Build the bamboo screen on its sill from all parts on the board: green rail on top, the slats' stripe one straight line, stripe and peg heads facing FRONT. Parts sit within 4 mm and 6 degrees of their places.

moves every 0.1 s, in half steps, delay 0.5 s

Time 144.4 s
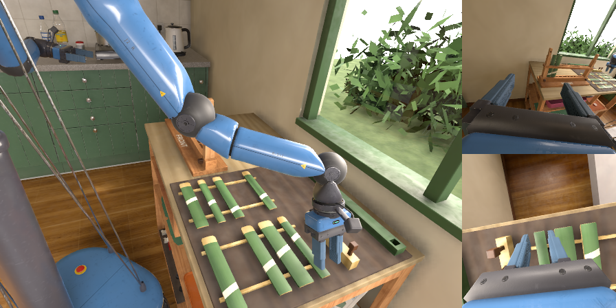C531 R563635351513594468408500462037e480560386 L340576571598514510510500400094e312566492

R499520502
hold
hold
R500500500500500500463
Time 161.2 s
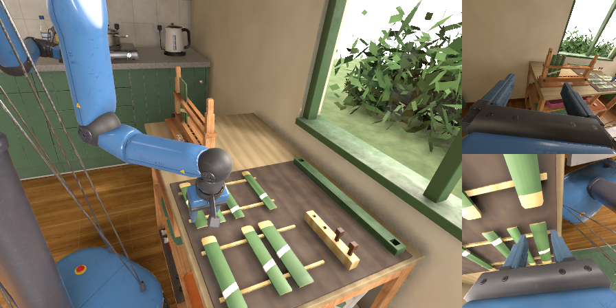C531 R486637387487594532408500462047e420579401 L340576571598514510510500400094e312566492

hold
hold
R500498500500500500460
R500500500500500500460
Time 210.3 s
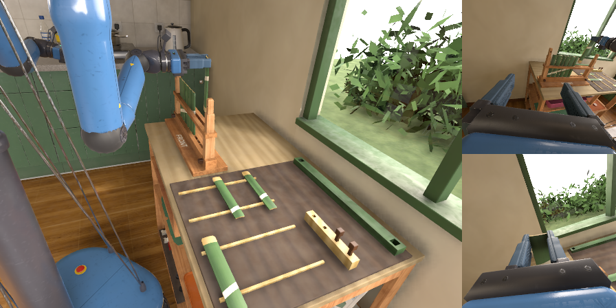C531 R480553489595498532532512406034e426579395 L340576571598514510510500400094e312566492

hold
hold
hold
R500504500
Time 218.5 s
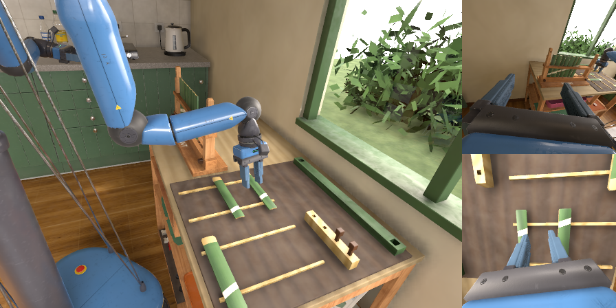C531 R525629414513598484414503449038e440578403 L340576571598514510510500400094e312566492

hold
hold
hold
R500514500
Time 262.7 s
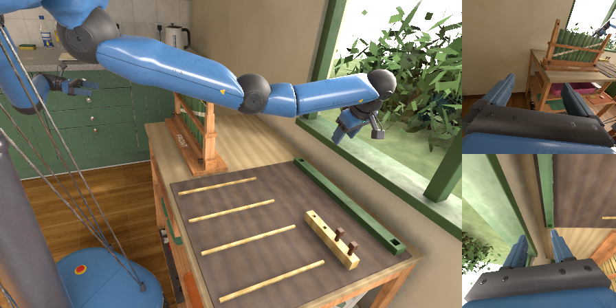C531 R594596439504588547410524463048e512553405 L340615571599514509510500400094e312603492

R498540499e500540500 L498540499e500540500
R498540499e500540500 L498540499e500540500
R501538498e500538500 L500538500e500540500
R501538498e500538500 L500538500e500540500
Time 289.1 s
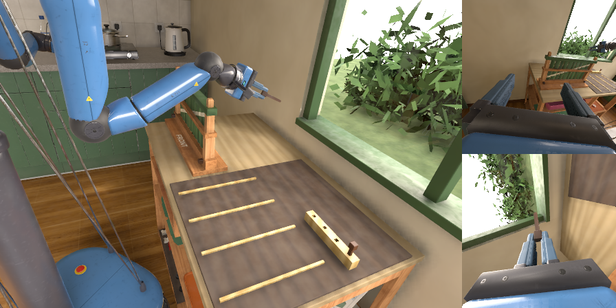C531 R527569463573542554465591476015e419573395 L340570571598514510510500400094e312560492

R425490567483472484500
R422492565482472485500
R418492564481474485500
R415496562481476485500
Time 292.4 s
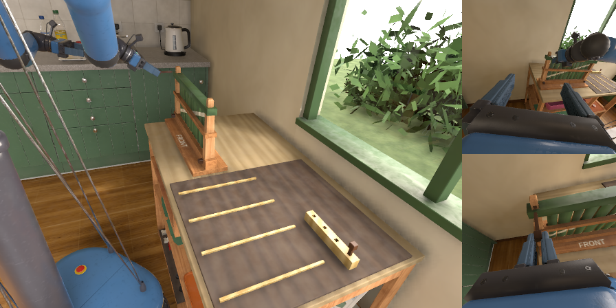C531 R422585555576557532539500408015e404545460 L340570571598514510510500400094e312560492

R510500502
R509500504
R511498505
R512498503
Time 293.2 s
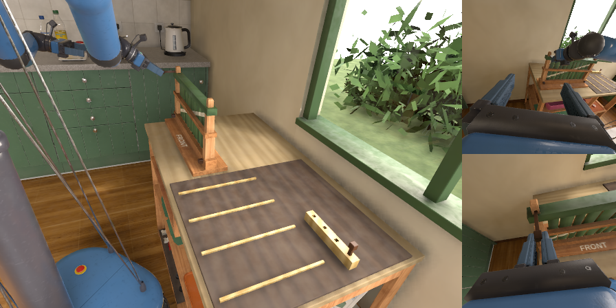C531 R426585556576557532539500408015e405545461 L340570571598514510510500400094e312560492

R510500502
R509500504
R511500505
R512498503
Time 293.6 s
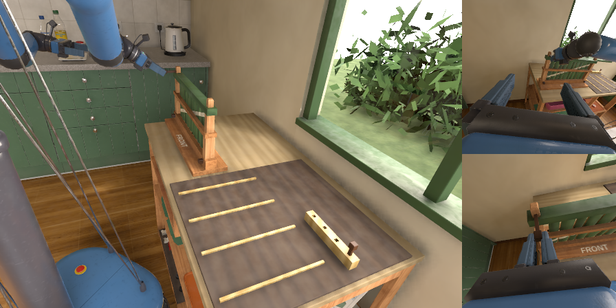C531 R428584557576557532539500408015e406545462 L340570571598514510510500400094e312560492

R510500502
R509500504
R509498504
R511498505
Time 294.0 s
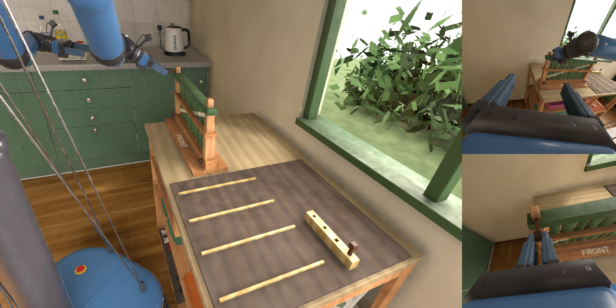C531 R430584558576557532539500408015e407544463 L340570571598514510510500400094e312560492

R512500503
R510500502
R509500504
R507498503
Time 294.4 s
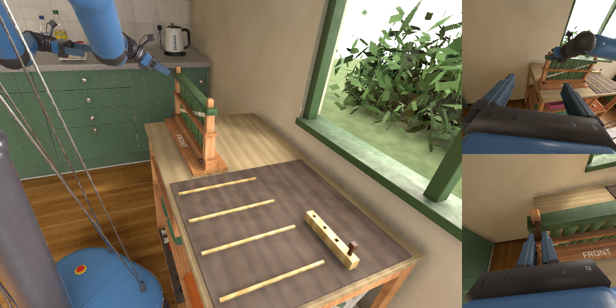C531 R433584559576557532539500408015e408544463 L340570571598514510510500400094e312560492

R504498502
hold
hold
R500500500500500500513
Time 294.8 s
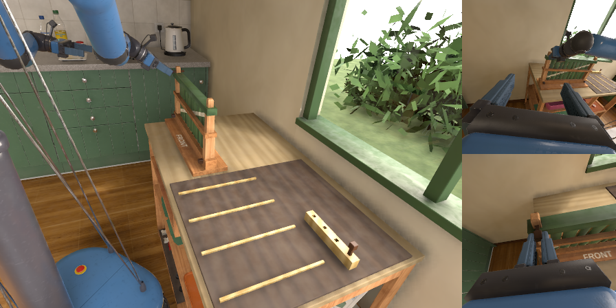C531 R435585560576557532539500408015e409544464 L340570571598514510510500400094e312560492

hold
hold
hold
hold
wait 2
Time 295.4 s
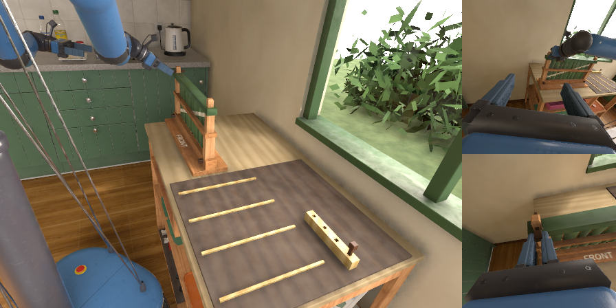C531 R436585561576557532539500408015e410543464 L340570571598514510510500400094e312560492

hold
R495496498
R489492495
R483488490501502503500
R480486486504506506500
R483488484508510510500
R489490482512514517500
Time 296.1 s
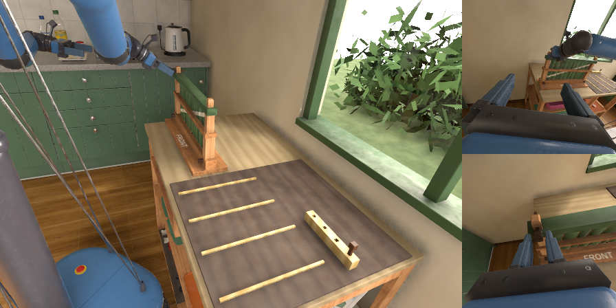C531 R436584561576557532539500408028e410543464 L340570571598514510510500400094e312560492

R494492480515516520500
R498494479516520523500
R500496480515520525500
R502494481517520525500
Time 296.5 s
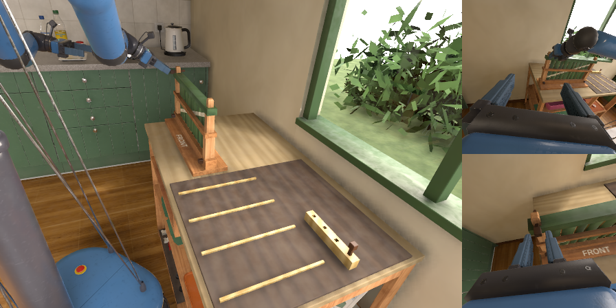C531 R432582558575559531536504407028e409544463 L340570571599514510510500400094e312560492

R501496478517520525500
R501494478515520525500
R504494477514522526500
R506494477514522526500
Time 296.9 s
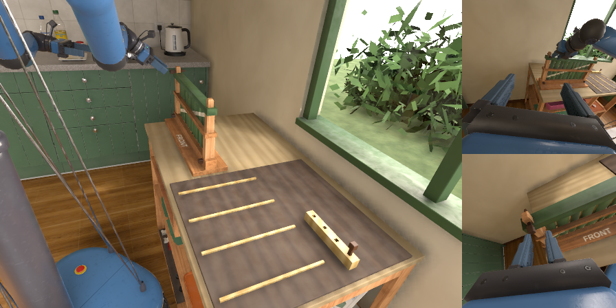C531 R430580554568567529522519404028e410547460 L340570571599514510510500400094e312560492

R507494475513520524500
R508494473513520526500
R511492472514522526500
R513492471514522526500
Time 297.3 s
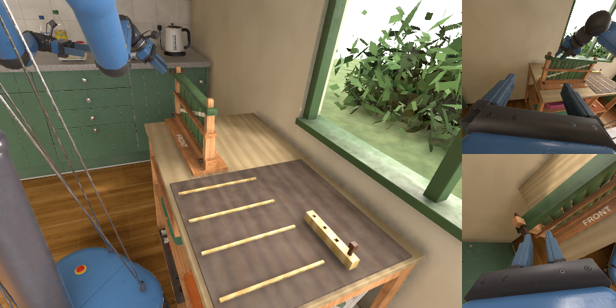C531 R431579549559576528501534406028e413551457 L340570571599514510510500400094e312560492

R518492471513520526500
R520490470513520526500
R525492465513522526500
R527492464511524525500
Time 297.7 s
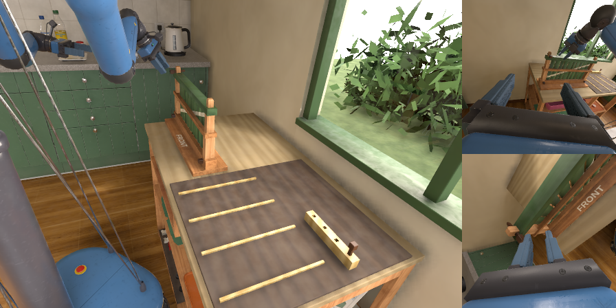C531 R432578544547584528479542412028e416554453 L340570571599514510510500400094e312560492

R533492462511524525500
R539492458512524523500
R544492456512524523500
R549494454512524523500
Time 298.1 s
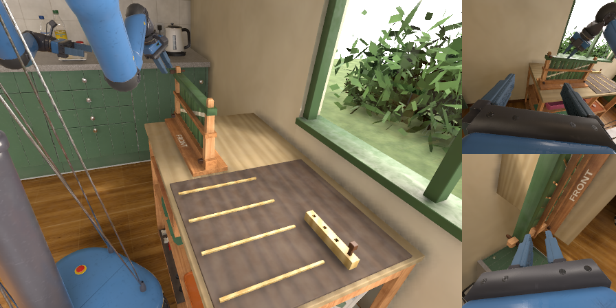C531 R436576537534589531456544422028e421558448 L340570571599514510510500400094e312560492

R557496451512526521500
R563496449513526519500
R568498447511528518500
R574500444512528517500
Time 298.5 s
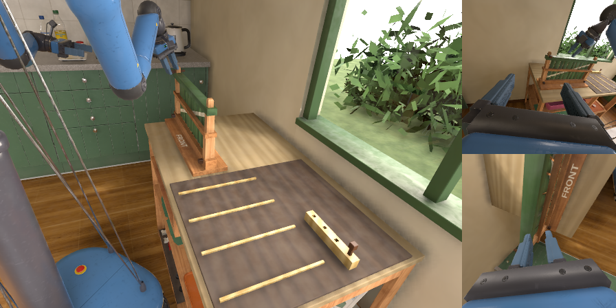C531 R444574528523591534435540436028e427562441 L340570571599514510510500400094e312560492

R577504443511528514500
R580506440509530513500
R581508438510530511500
R581510438511528509500
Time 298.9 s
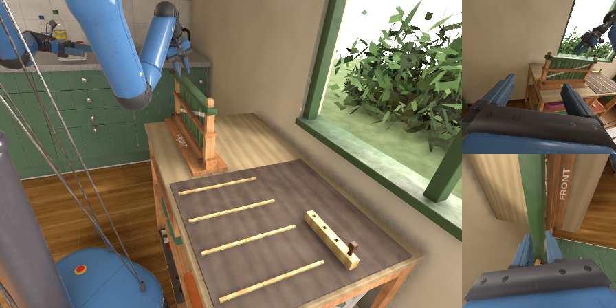C531 R457573517516591539418534454028e433566432 L340570571599514510510500400094e312560492

R581512438509528509500
R581514438508528506500
R582514436507528503500
R580516435507528503500
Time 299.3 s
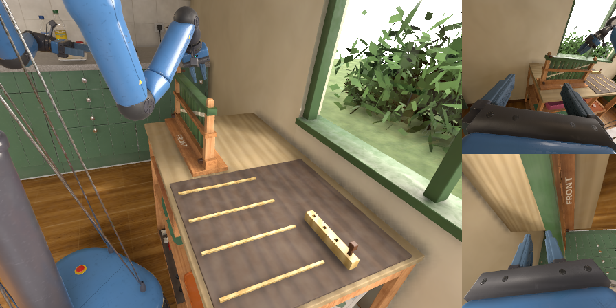C531 R475574504515589544406527477028e437569422 L340570571599514510510500400094e312560492

R579518433507528503500
R576520429505528502500
R574522428506526501500
R573522428506526501500
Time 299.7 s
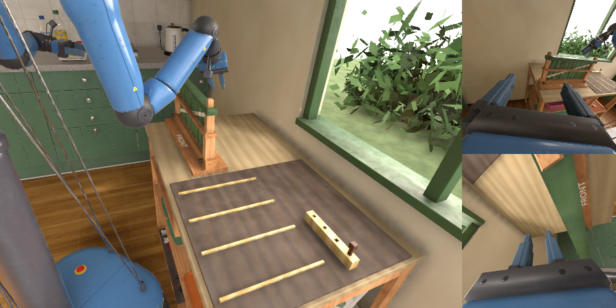C531 R493577490519586547402521500028e438571414 L340570571599514510510500400094e312560492

R571522427504526500500
R569524426504524500500
R568526423504524500500
R566526422503524499500
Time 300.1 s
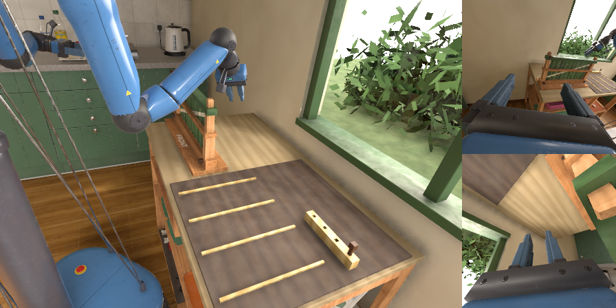C531 R511581475526584547404518522028e438572408 L340570571599514510510500400094e312560492

R563526419503524499500
R562526418504524500500
R560528417503522499500
R560528417503522499500
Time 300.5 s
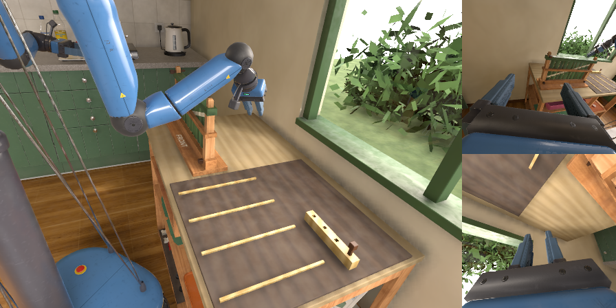C531 R526587458535582545410516540028e439572405 L340570571599514510510500400094e312560492

R558528416503522499500
R556530416503520499500
R554528415503520499500
R552530414504520500500
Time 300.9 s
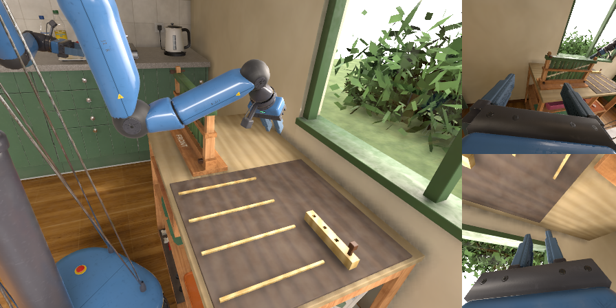C531 R541593440542581541419514556028e441572402 L340570571599514510510500400094e312560492

R552530414504520502500
R551530413504520502500
R551530413502518501500
R549532412504518502500
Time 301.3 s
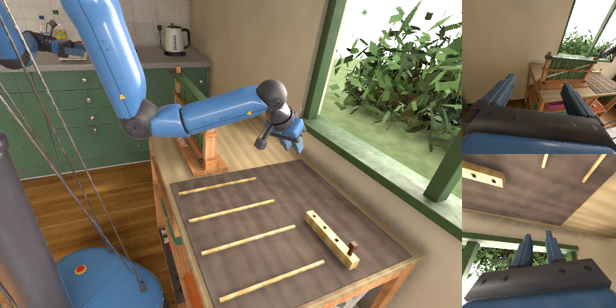C531 R553600421548580536428513569028e446571399 L340570571599514510510500400094e312560492

R549530412504518502500
R549532412503518503500
R546532413505518504500
R543532414504516506500
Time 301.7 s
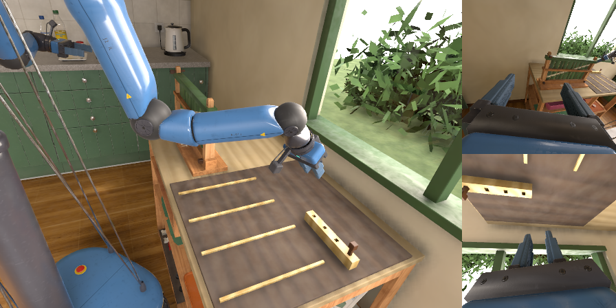C531 R565607402553579531439510579028e454568395 L340570571599514510510500400094e312560492

R537528420504514506500
R528524429502514505500
R519518449500510504500
R509508471501506503500
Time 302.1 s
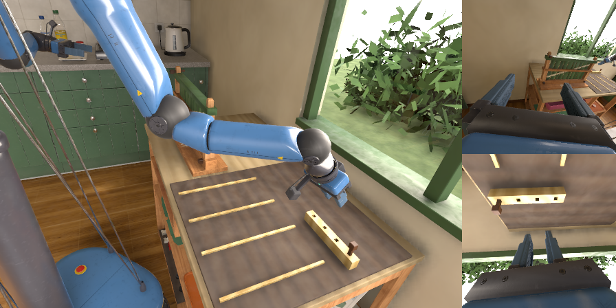C531 R576614382555580526450505587028e465563389 L340570571599514510510500400094e312560492

R503502488
hold
hold
hold
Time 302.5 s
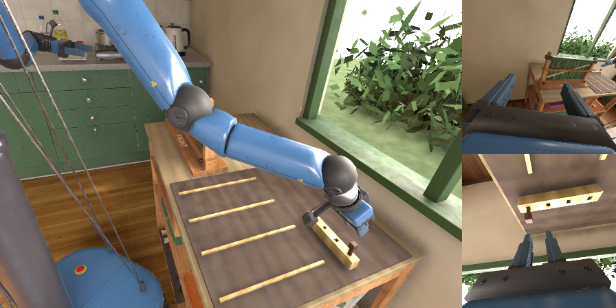C531 R583620365554581523460501592028e478554380 L340570571598514510510500400094e312560492

R500512500
R500526500
R500536500500502500500
R500540500
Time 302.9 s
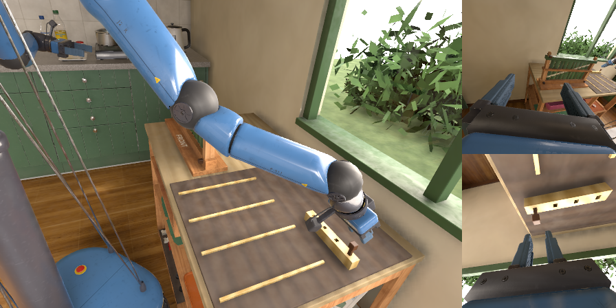C531 R584621363553582522461500592028e481551377 L340570571598514510510500400094e312560492

R500530500
R498518499
hold
hold
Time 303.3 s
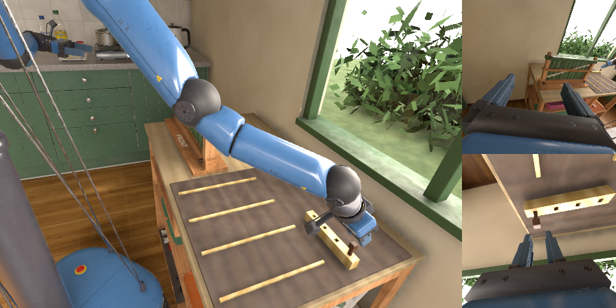C531 R584625363554582522462500592028e482550377 L340570571598514510510500400094e312560492

hold
R500500500499500502472
hold
R500500500
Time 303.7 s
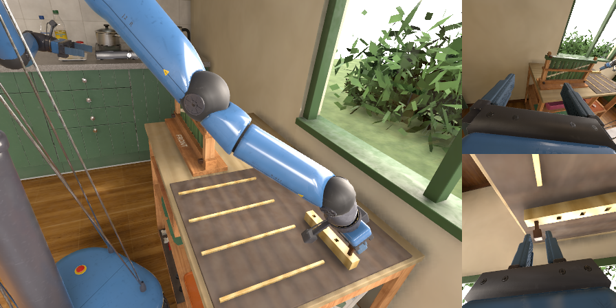C531 R584631363554582522462500593028e487546375 L340570571598514510510500400094e312560492

hold
hold
hold
hold
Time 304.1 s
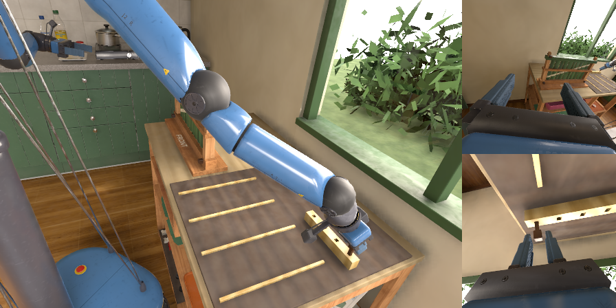C531 R584631363553582521462500593028e487545375 L340570571598514510510500400094e312560492

hold
R502492501
R502482501
R500470500
R499460502501498498500
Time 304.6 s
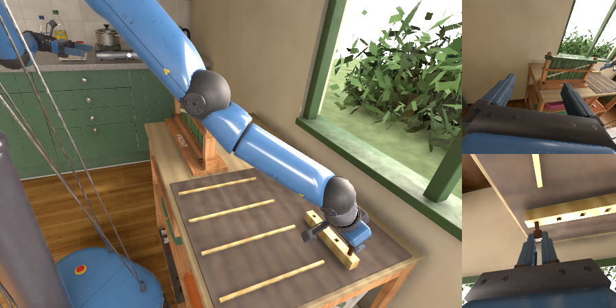C531 R584631363553582521462500593015e487545375 L340570571598514510510500400094e312560492

R494454508496494498500
R486454516492490499500
R473462525486482498500
R465468534479476497500
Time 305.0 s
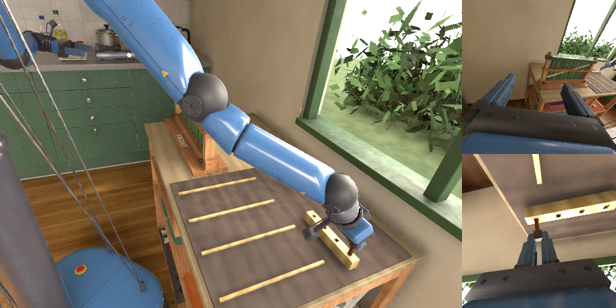C531 R584628363553582521462500593015e486547376 L340570571598514510510500400094e312560492

R458472540477476496500
R454474543475476497500
R450476543473476496500
R449478545472476498500
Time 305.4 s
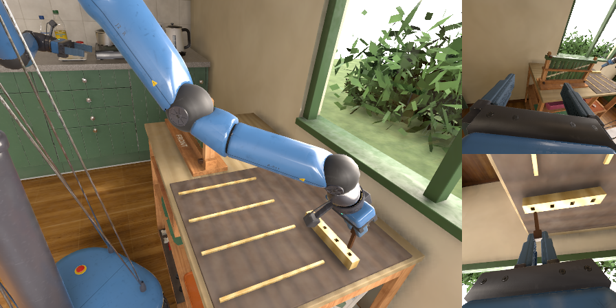C531 R582618365553583521457505590015e479554379 L340570571598514510510500400094e312560492

R448478547472476498500
R448476547470476497500
R448476547470478497500
R446476550472478498500
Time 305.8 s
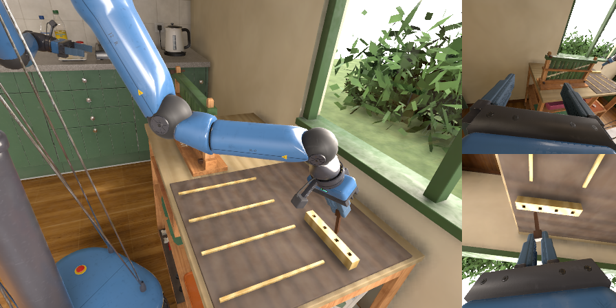C531 R572612374551585515441522578015e467562386 L340570571598514510510500400094e312560492

R444478551472478498500
R444478551472478498500
R445476552472476498500
R445476552472476498500
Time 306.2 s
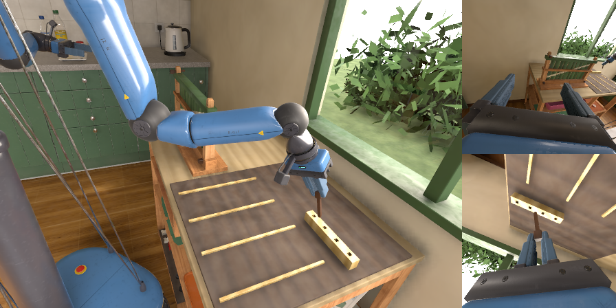C531 R560607384551586504429539559015e454568394 L340570571598514510510500400094e312560492

R443476553472476498500
R443476553473476496500
R443476553475476497500
R441476552475474497500
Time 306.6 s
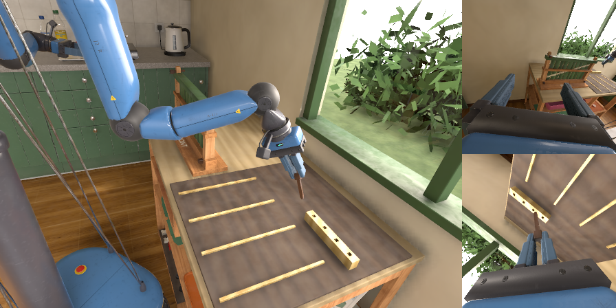C531 R548602396552585494422551536015e441572398 L340570571598514510510500400094e312560492

R442478550475474497500
R440478550475474497500
R441478548477472498500
R442480546477472498500
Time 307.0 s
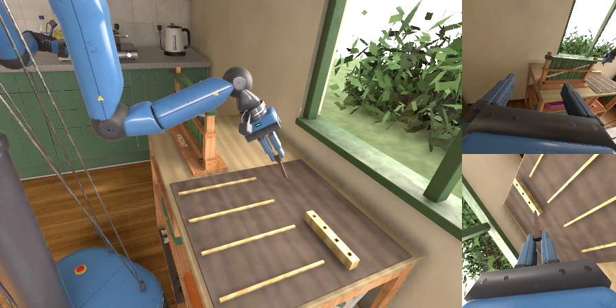C531 R535596408556582486419557509015e429573399 L340570571598514510510500400094e312560492

R440480545477472496500
R441480543477472496500
R442482540478472495500
R441484537480470495500
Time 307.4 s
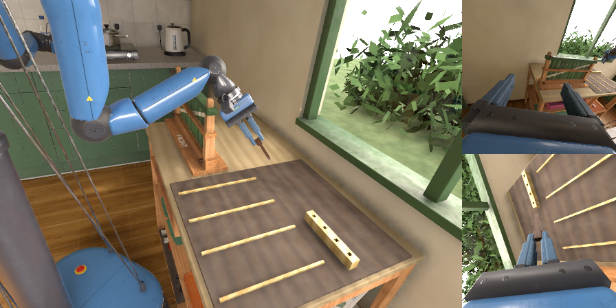C531 R521591419561577482421558481015e420573396 L340570571598514510510500400094e312560492

R443484533480470495500
R444486532480470495500
R447486531480470495500
R447488529480470495500
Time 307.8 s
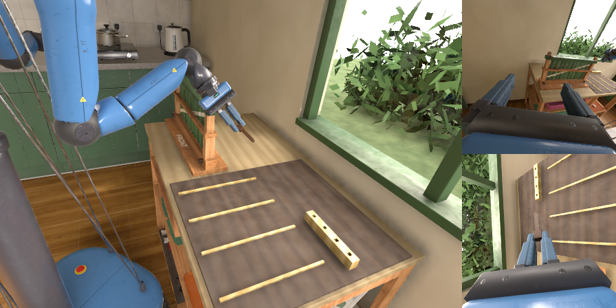C531 R508586429567572483430555455015e415572389 L340570571598514510510500400094e312560492

R449490525482468496500
R450492523482468496500
R453494520483470494500
R456494519483470494500
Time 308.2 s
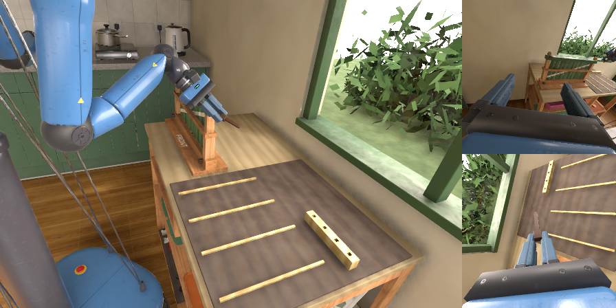C531 R495582437574567488445548432015e414570380 L340570571599514510510500400094e312560492

R459496518483468494500
R461500518481468494500
R466502517483468494500
R467502516483468494500
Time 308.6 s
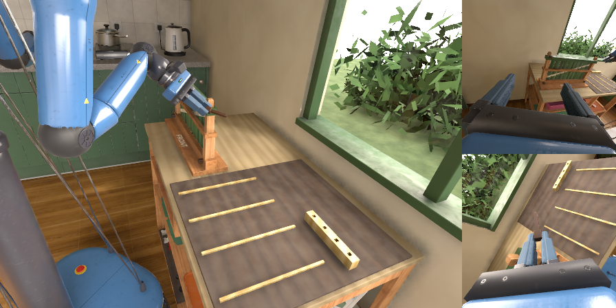C531 R483580442578562497466539414015e418569371 L340570571599514510510500400094e312560492

R471504515483468494500
R475508515483468494500
R478510514483468494500
R480512515483470494500
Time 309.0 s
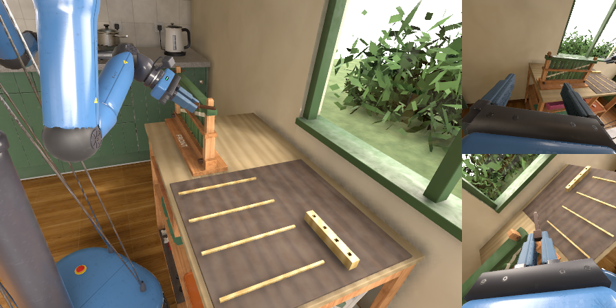C531 R474580446581559508490527404015e424567365 L340570571599514510510500400094e312560492

R485516513485472495500
R490516513486474496500
R493512510490480498500
R498506505494488499500
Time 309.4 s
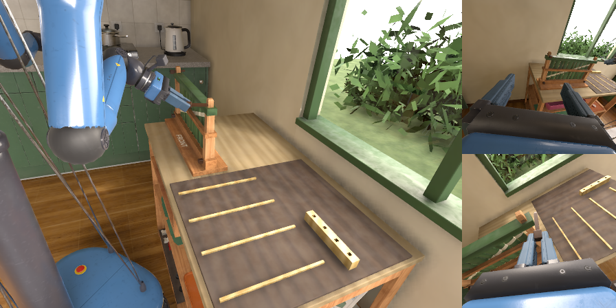C531 R468581450580557520515514402015e429565361 L340570571599514510510500400094e312560492

R499502502498494499500
hold
hold
hold
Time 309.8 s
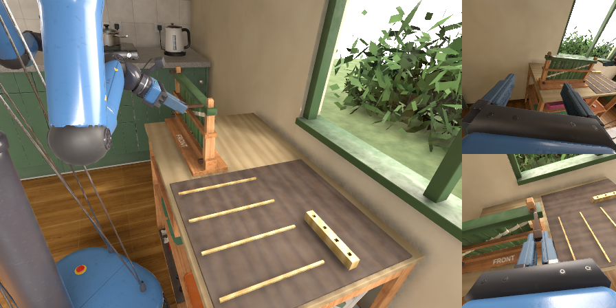C531 R465584453577557530536502407015e432563357 L340570571598514510510500400094e312560492

R502500501
R505500502
R509498504
R511498505
R511500505
R509500504
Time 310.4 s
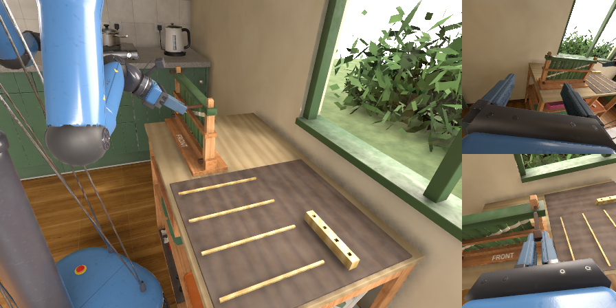C531 R465585453576557532539500408015e432562356 L340570571598514510510500400094e312560492

R509500504
R509500504
R509500504
R512498503
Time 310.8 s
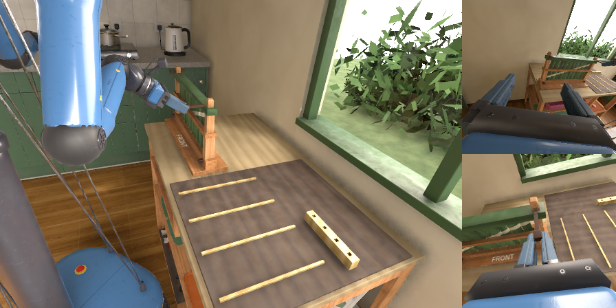C531 R466585454576557532539500408015e430563357 L340570571598514510510500400094e312560492

R512498503
R509500504
R509500504
R509500504
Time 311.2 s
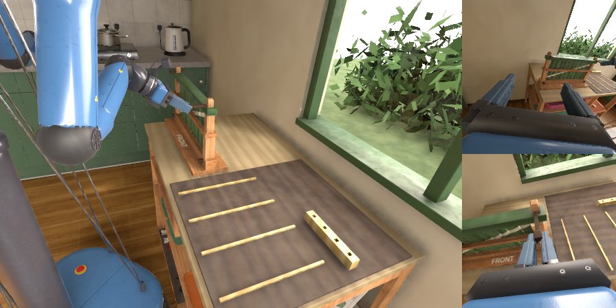C531 R469585455576557532539500408015e427563357 L340570571598514510510500400094e312560492

R511500505
R511500505
R509498504
R509498504
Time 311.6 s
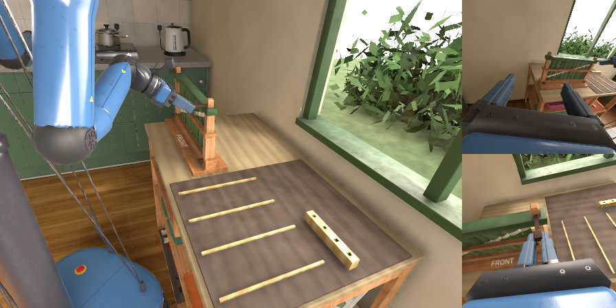C531 R471585456576557532539500408015e425564358 L340570571598514510510500400094e312560492

R511500505
R511500505
R509500504
R509500504
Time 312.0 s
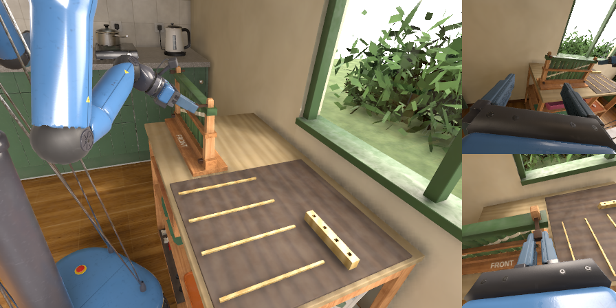C531 R473585457576557532539500408015e422564360 L340570571598514510510500400094e312560492

R511498505
R512498503
R510500502
hold
